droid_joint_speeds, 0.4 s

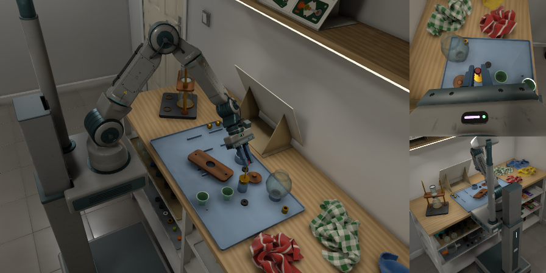R joints -4 34 -26 114 -58 28 -64, 520 -285 168, 9 -66 -74, -99 -15 1, 15. Torso joints 602. Base. Camera -140 -964 1024, 43 65 -63, 86 -51 7

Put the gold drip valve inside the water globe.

[0.16, -0.33, 0.20, -0.22, 0.32, 0.39, -0.59, 0.91, 0.000, 0.000, 0.000, 0.000]
